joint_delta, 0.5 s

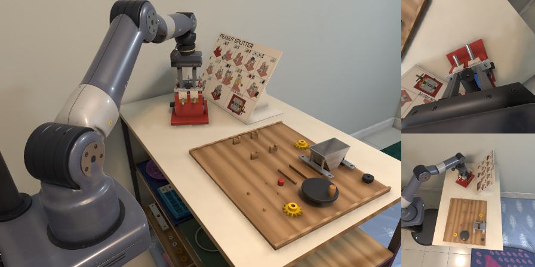R joints -31 64 31 0 84 167, 612 338 1001, -1 0 -100, -69 72 0, 40. Torso joints 550. Base. Camera -42 -532 1423, 54 67 -51, 76 -65 -3

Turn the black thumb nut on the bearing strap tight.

R500487485500528501500 B500500500
